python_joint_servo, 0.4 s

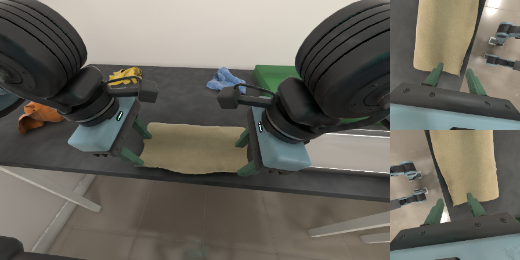R joints 148 36 -86 128 -78 83 2, 415 -79 74, 17 18 -97, 99 0 17, 55. L joints 148 49 -85 132 -76 84 -6, 416 146 76, 16 -19 -97, -99 -1 -17, 55. Torso joints 217. Base. Head 6 46. Camera 252 8 315, 69 7 -72, 10 -100 0
right.servo_j([2.581, 0.628, -1.498, 2.228, -1.361, 1.445, 0.043])
right.gripper.move(0.055)
left.servo_j([2.579, 0.860, -1.489, 2.299, -1.324, 1.467, -0.112])
left.gripper.move(0.055)
torso.move(0.217)
base.move(0.000, 0.000, 0.000)
head.move(0.099, 0.800)

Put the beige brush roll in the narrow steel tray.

right.servo_j([2.518, 0.579, -1.450, 1.962, -1.265, 1.443, -0.156])
right.gripper.move(0.077)
left.servo_j([2.539, 0.785, -1.468, 2.037, -1.221, 1.450, -0.280])
left.gripper.move(0.077)
